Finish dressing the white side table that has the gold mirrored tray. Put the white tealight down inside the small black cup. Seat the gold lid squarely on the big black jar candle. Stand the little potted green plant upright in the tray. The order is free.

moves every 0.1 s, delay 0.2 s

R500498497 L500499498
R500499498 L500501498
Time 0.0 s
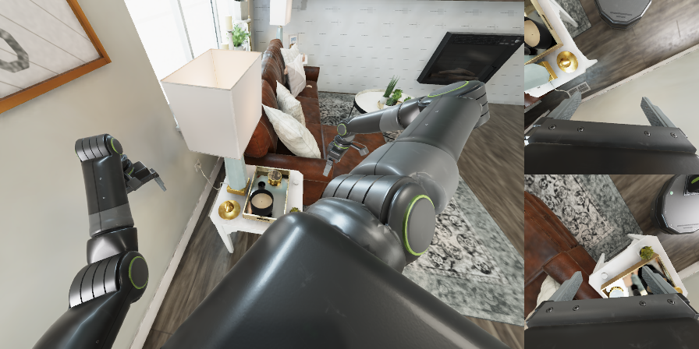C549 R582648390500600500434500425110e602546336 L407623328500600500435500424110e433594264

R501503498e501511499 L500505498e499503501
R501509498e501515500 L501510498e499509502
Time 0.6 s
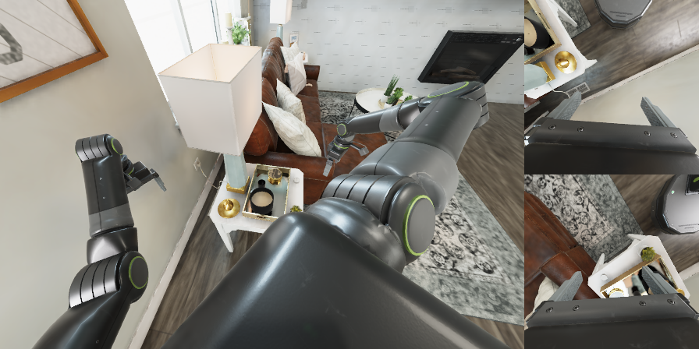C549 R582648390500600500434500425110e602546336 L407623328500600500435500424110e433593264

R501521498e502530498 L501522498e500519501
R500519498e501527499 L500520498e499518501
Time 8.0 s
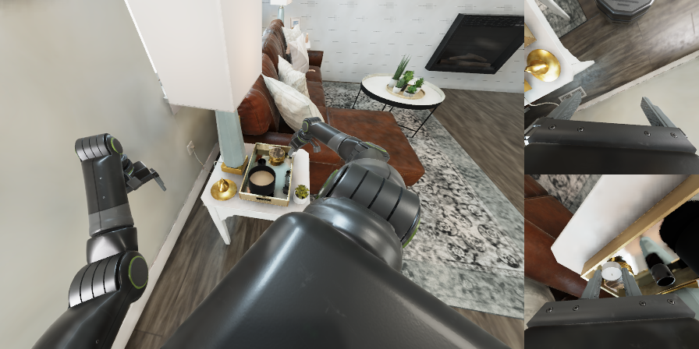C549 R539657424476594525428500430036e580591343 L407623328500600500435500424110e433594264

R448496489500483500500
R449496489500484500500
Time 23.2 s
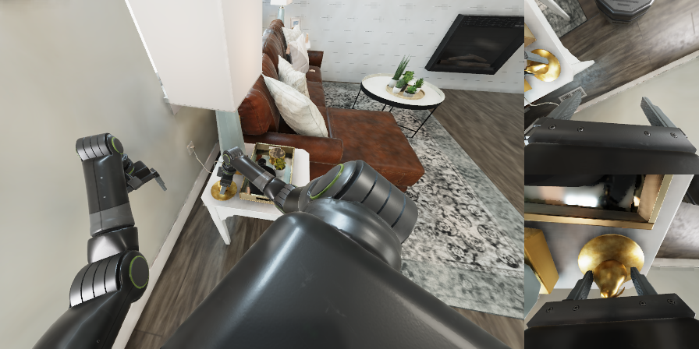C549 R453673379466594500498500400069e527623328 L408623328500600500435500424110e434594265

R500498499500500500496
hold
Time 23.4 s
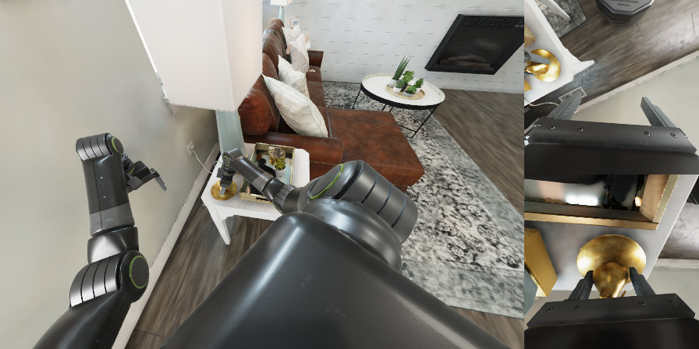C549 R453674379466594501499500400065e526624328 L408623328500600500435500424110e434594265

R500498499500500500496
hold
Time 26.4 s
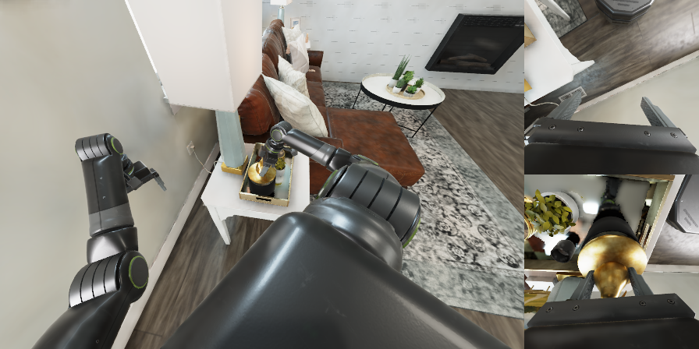C549 R501647385466594501498500400060e577600339 L407623328500600500435500424110e433594265

hold
R501502499
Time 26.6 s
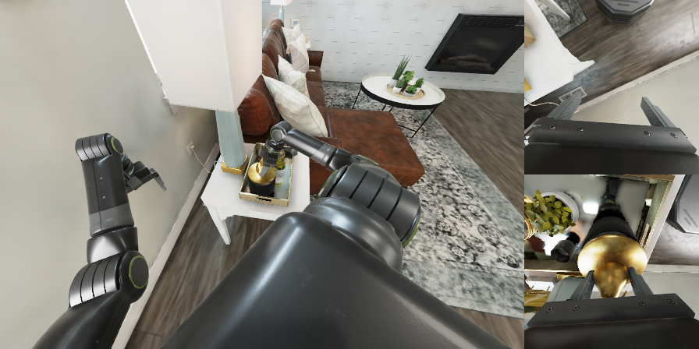C549 R501647385466594501498500400060e577600339 L407623328500600500435500424110e433594265

R502506500
R501508500
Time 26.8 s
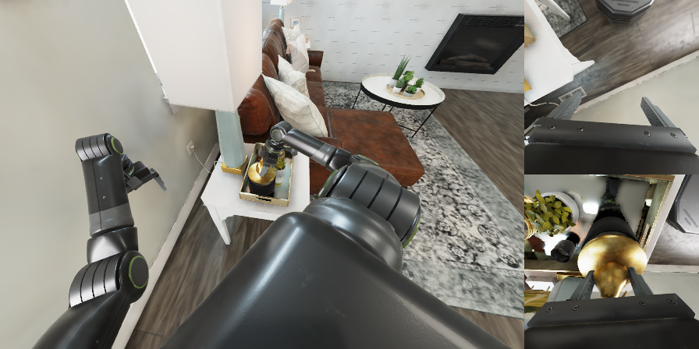C549 R501647385466594501498500400060e577600339 L407623328500600500435500424110e433594265

R500507499
R500506499
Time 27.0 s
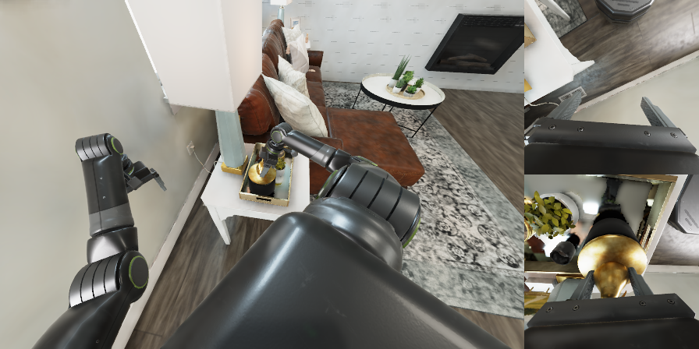C549 R501649385466594501498500400060e577600339 L407623328500600500435500424110e433594265

R501505499
R501503498
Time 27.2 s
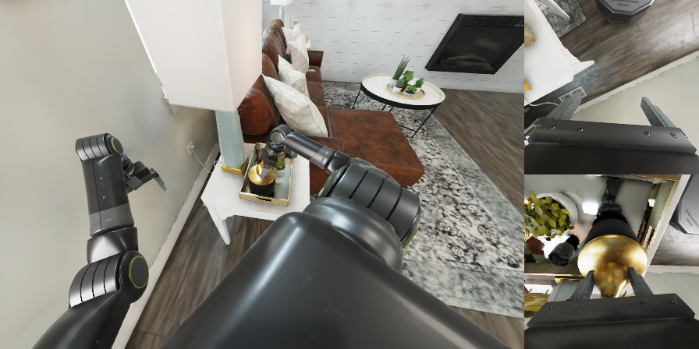C549 R501651385466594500499500400060e576602338 L407623328500600500435500424110e433594265

hold
hold
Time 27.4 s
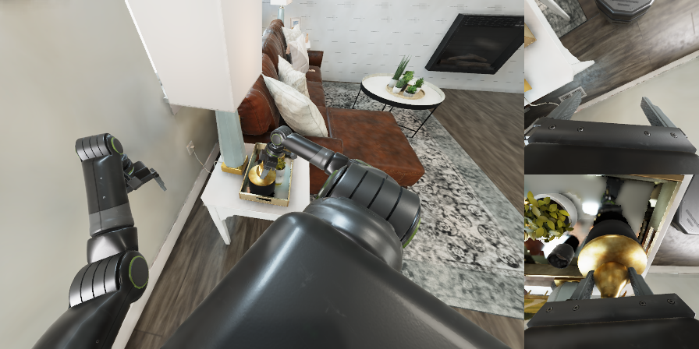C549 R501652385466594501498500400060e576603337 L407623328500600500435500424110e433594265

hold
R500500499500500500520
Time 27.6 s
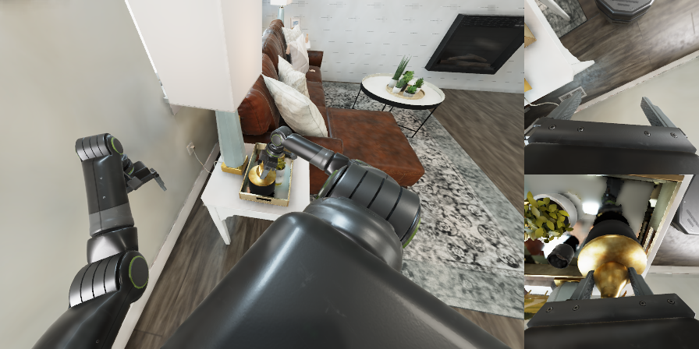C549 R501652385466594501499500400060e576603337 L407623328500600500435500424110e433594265

hold
hold
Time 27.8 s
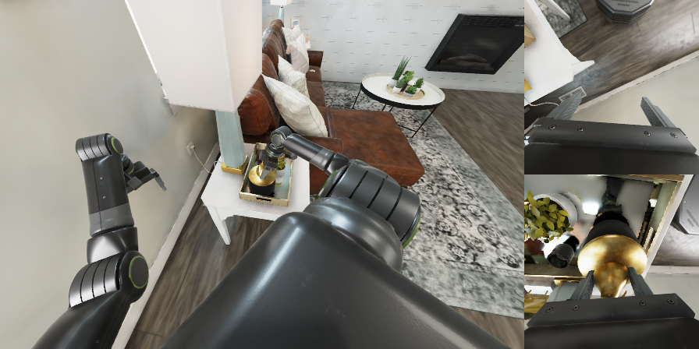C549 R501652385466594501499500400060e576603337 L407623328500600500435500424110e433594265

hold
hold
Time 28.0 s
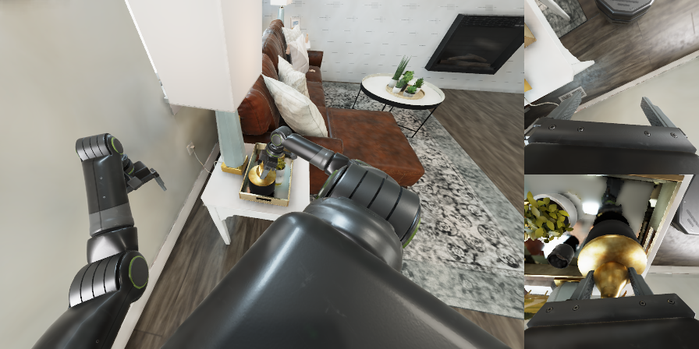C549 R501652385466594501499500400062e576603337 L407623328500600500435500424110e433594265

hold
R502494499
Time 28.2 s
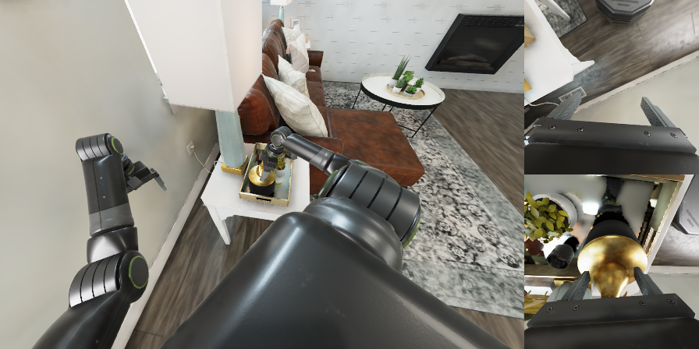C549 R501653385466594501498500400080e576603337 L407623328500600500435500424110e433594265

R505487499
R509478498
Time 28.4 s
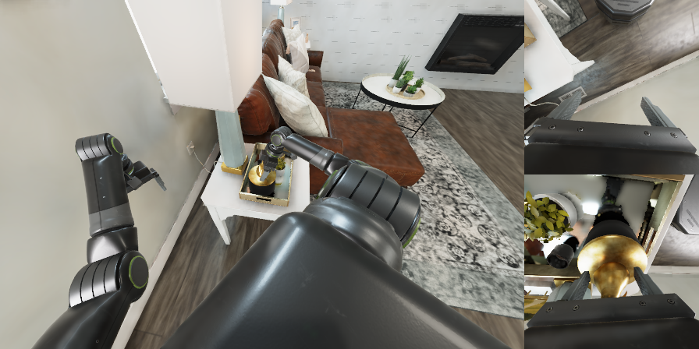C549 R501652385466594501499500400080e576603337 L407623328500600500435500424110e433594265

R514470498
R519464499
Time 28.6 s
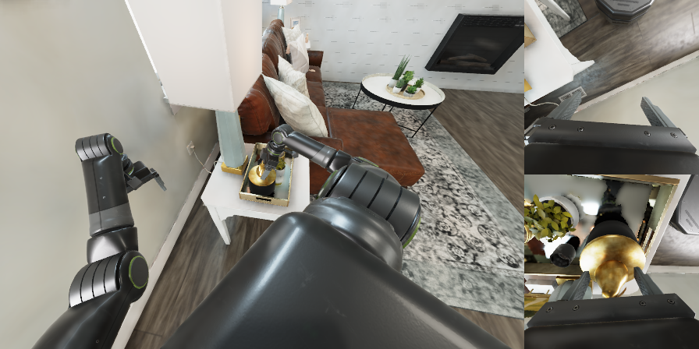C549 R503649385466594501498500400080e578601338 L407623328500600500435500424110e433594265

R524462498
R525464498
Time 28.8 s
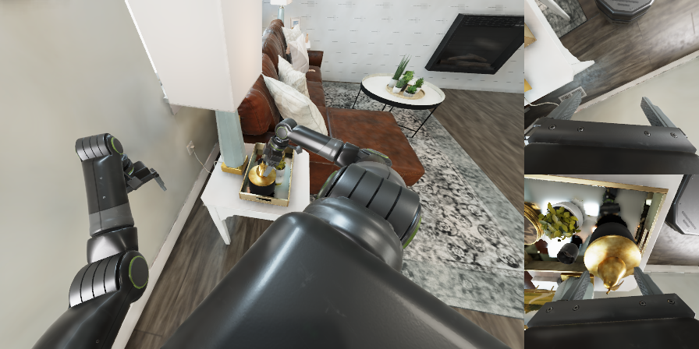C549 R506642385466594501498500400080e582594340 L407623328500600500435500424110e433594265

R523469498
R518475498
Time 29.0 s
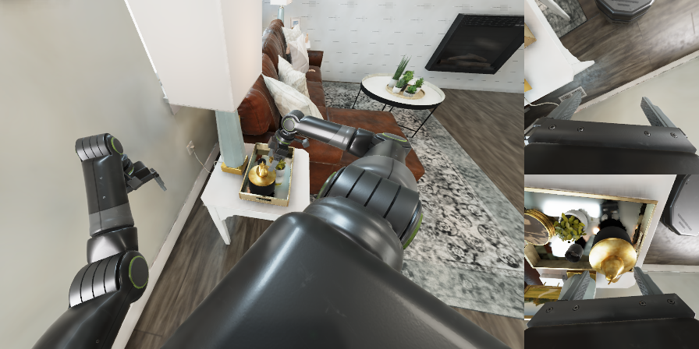C549 R511634385466594501498500400080e589582342 L407623328500600500435500424110e433594265

R512482498
R507489499
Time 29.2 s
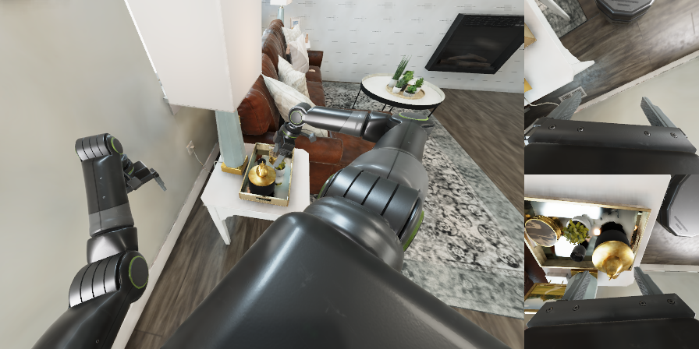C549 R516628385466594501498500400080e593567343 L407623328500600500435500424110e433594265

R504495499
hold
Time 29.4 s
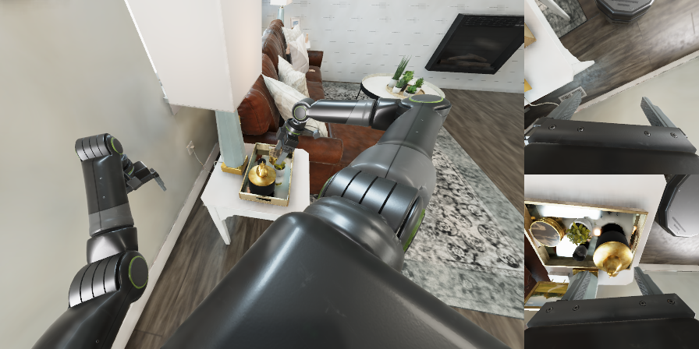C549 R518625385466594501498500400080e595554343 L407623328500600500435500424110e433594265

hold
hold
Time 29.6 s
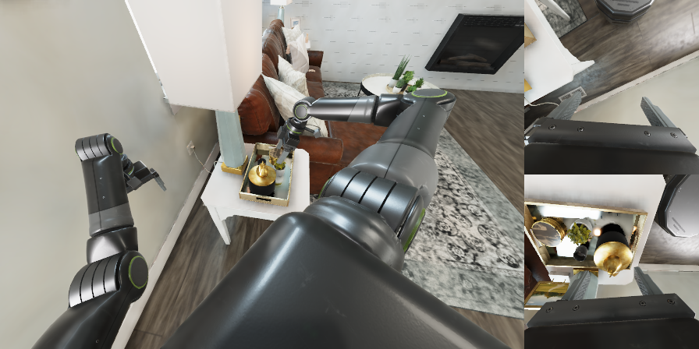C549 R519624385466594501498500400080e595553343 L407623328500600500435500424110e433594265

hold
hold
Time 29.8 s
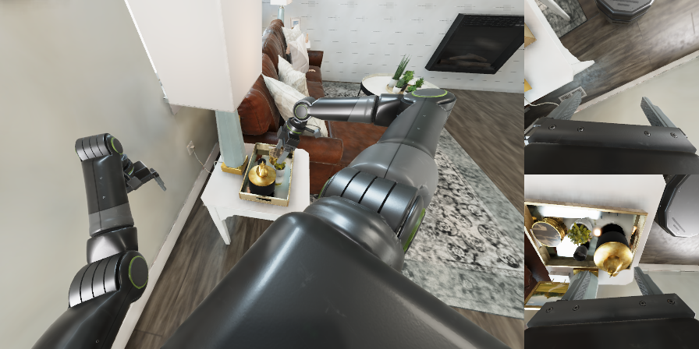C549 R519624385466594501498500400080e595553343 L407623328500600500435500424110e433594265

hold
R502498498
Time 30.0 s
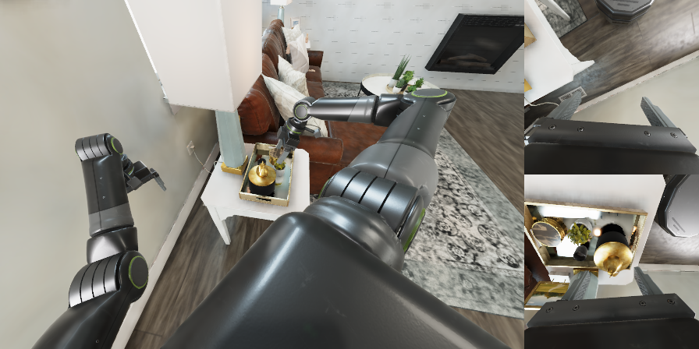C549 R519624385466594501498500400080e595553343 L407623328500600500435500424110e433594265

hold
hold
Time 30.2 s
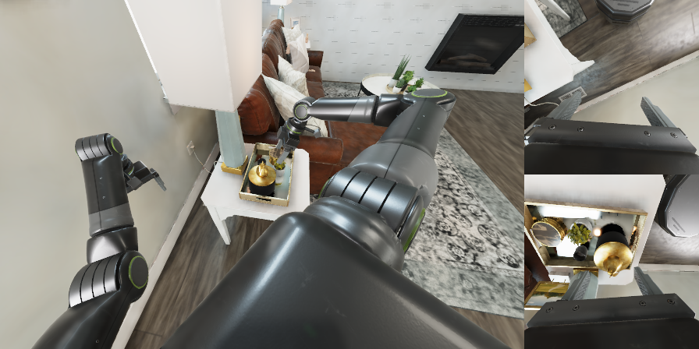C549 R519624385466594501498500400080e595553343 L407623328500600500435500424110e433594265

hold
hold
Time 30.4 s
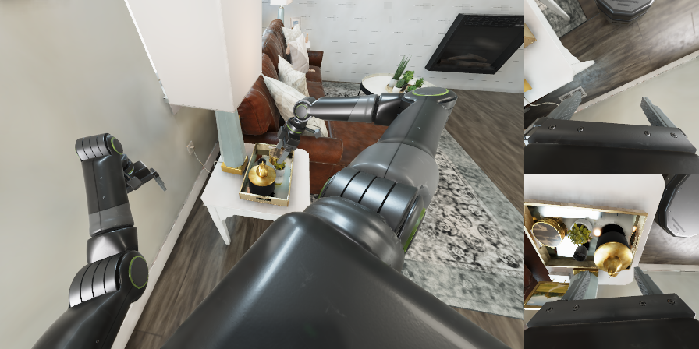C549 R519624385466594501498500400080e595552343 L407623328500600500435500424110e433594265

hold
hold
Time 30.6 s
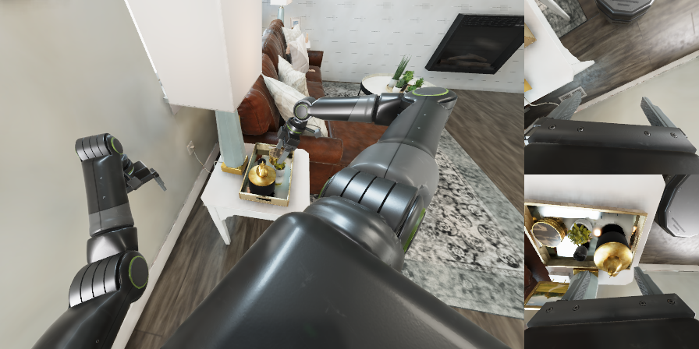C549 R519624385466594501498500400080e595552343 L407623328500600500435500424110e433594265

hold
hold
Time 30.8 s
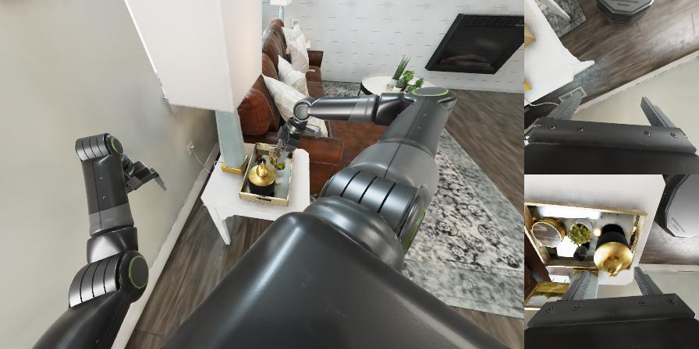C549 R519624385466594501498500400080e595552343 L407623328500600500435500424110e433594265

hold
hold
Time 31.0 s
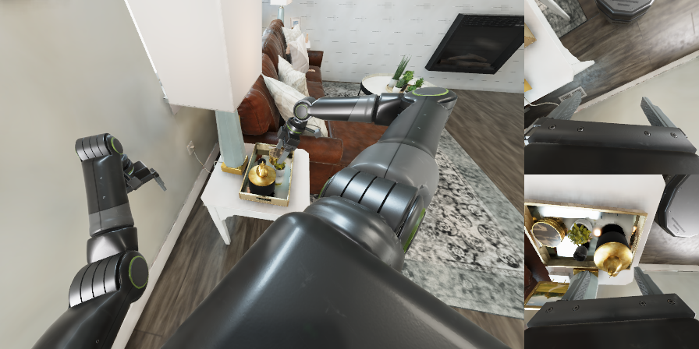C549 R519624385466594501498500400080e595552343 L407623328500600500435500424110e433594265

hold
hold
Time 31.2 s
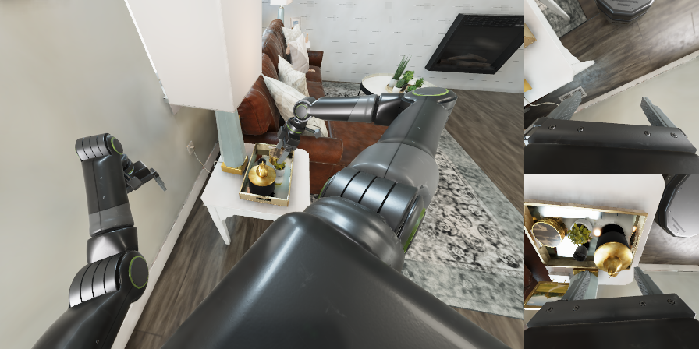C549 R519624385466594501498500400080e595552343 L407623328500600500435500424110e433594265

hold
hold
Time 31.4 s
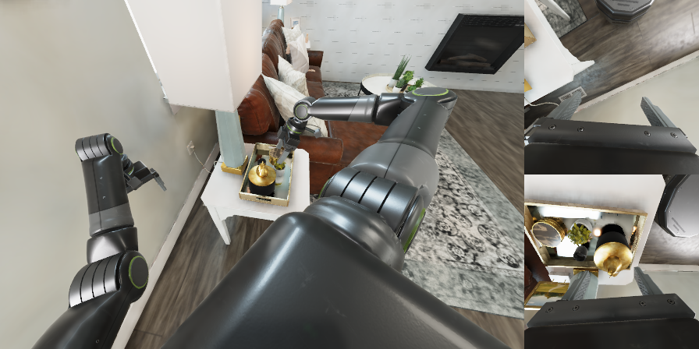C549 R519624385466594501498500400080e595552343 L407623328500600500435500424110e433594265

hold
hold
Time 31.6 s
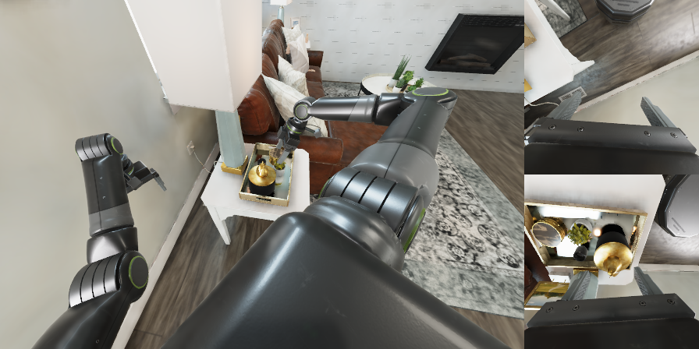C549 R519624385466594501498500400080e595552343 L407623328500600500435500424110e433594265

done
